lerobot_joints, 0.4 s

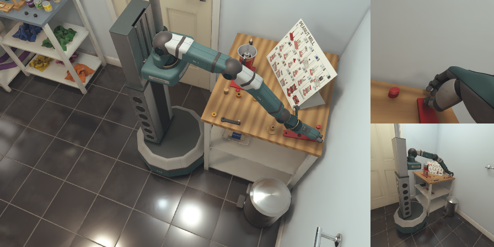R joints 4 89 44 -14 26, 879 -29 785, 46 23 -86, 84 -41 35, 13, tips 15 34 124, 24 62 125, 6 62 125. Torso joints 679. Base. Camera 576 -885 2125, -23 45 -86, 93 37 -6
{"j1.pos": 4.0, "j2.pos": 88.8, "j3.pos": 44.0, "j4.pos": -14.4, "j5.pos": 25.8, "grip.pos": 13, "thumb_x.pos": 15.5, "thumb_y.pos": 34.3, "thumb_z.pos": 124.2, "index_x.pos": 23.9, "index_y.pos": 62.1, "index_z.pos": 125.3, "middle_x.pos": 6.3, "middle_y.pos": 61.6, "middle_z.pos": 125.2, "t1.pos": 678.8, "forward.pos": 0.0, "left.pos": 0.0, "turn_left.pos": 0.0}

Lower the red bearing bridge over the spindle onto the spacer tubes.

{"j1.pos": 1.3, "j2.pos": 86.5, "j3.pos": 49.6, "j4.pos": -17.7, "j5.pos": 26.0, "grip.pos": 19, "thumb_x.pos": 14.4, "thumb_y.pos": 29.6, "thumb_z.pos": 125.2, "index_x.pos": 23.1, "index_y.pos": 61.5, "index_z.pos": 124.9, "middle_x.pos": 6.3, "middle_y.pos": 61.7, "middle_z.pos": 125.2, "t1.pos": 678.7, "forward.pos": 0.0, "left.pos": 0.0, "turn_left.pos": 0.0}
